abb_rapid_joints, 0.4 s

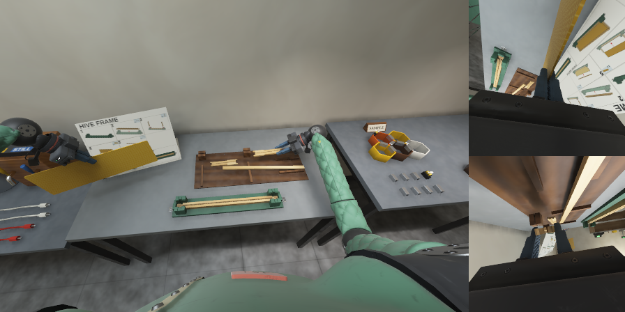R joints 12 25 3 89 -101 94 99, 730 -343 86, 9 81 -58, -100 8 -5, 27. L joints 99 80 -119 109 106 -54 -55, 660 488 248, 12 -41 -90, 96 28 0, 2. Torso joints 880. Head -9 50. Camera 138 -9 809, 63 -10 -77, -15 -99 0
T_ROB_R: MoveAbsJ [12.3,25.0,2.8,89.3,-100.8,94.2,99.0], vmax, fine, tool0;
T_ROB_R: g_MoveTo 27.3;
T_ROB_L: MoveAbsJ [99.3,80.2,-118.7,109.0,106.4,-53.8,-54.5], vmax, fine, tool0;
T_ROB_L: g_MoveTo 2.0;
Set_torso [880.3];
Set_head [-8.7,50.0];

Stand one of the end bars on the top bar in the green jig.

T_ROB_R: MoveAbsJ [11.8,24.8,-0.4,94.8,-99.6,95.6,87.6], vmax, fine, tool0;
T_ROB_R: g_MoveTo 0.3;
T_ROB_L: MoveAbsJ [99.3,80.2,-118.6,109.0,106.4,-53.8,-54.5], vmax, fine, tool0;
T_ROB_L: g_MoveTo 0.0;
